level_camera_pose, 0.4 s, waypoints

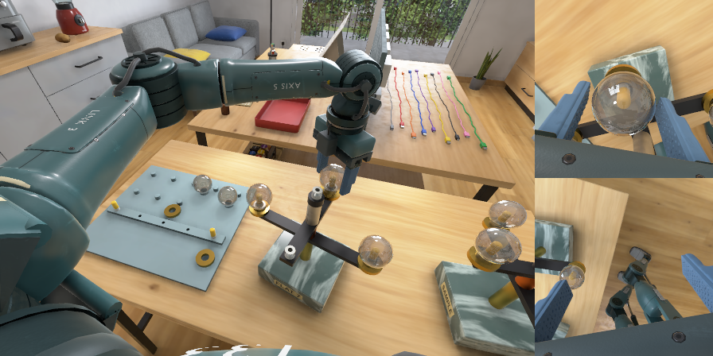R 530 213 -24, 0 100 -1, 18 -1 -98, 110. L 136 359 399, 0 100 0, 46 0 -89, 66. Base. Head 28 42. Camera 583, 0 67 74, 100 0 0
R633553244500600499518499402110 L534590350500600500546500411066 B500500500 E500500

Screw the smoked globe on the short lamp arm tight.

R632553244500600498518498402110 L534590350500600500597500478066
